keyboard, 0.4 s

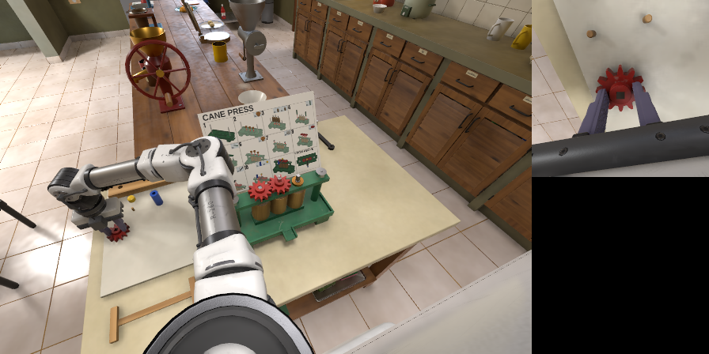R -472 650 353, -1 100 0, 93 0 37, 33. Base. Head -22 49. Camera 684, 0 75 66, 100 0 0

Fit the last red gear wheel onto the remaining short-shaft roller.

> d3 r5 w1 x33
